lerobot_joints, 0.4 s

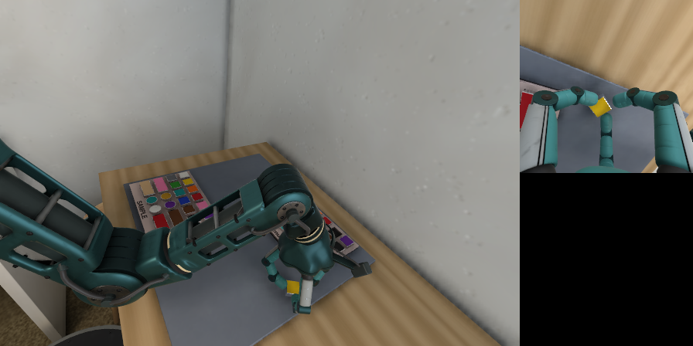R joints 20 25 102 2 -92 160, 509 -177 32, -10 -16 -98, -99 5 9, 27, tips 0 -23 137, 16 10 135, -21 12 137. Torso joints 594. Base. Camera 283 -324 476, 47 66 -58, 86 -50 12
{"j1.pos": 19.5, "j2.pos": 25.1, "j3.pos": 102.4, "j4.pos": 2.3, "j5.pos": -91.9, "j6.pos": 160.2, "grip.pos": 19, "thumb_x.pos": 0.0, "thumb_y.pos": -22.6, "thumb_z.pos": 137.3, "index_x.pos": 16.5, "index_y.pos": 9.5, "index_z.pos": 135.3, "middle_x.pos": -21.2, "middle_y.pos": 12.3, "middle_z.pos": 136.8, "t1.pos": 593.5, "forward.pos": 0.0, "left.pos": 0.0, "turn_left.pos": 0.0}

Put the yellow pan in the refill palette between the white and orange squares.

{"j1.pos": 16.2, "j2.pos": 28.6, "j3.pos": 99.4, "j4.pos": 4.1, "j5.pos": -92.7, "j6.pos": 158.2, "grip.pos": 9, "thumb_x.pos": 0.0, "thumb_y.pos": -19.0, "thumb_z.pos": 135.0, "index_x.pos": 16.1, "index_y.pos": 9.5, "index_z.pos": 134.8, "middle_x.pos": -16.8, "middle_y.pos": 10.0, "middle_z.pos": 134.6, "t1.pos": 593.5, "forward.pos": 0.0, "left.pos": 0.0, "turn_left.pos": 0.0}
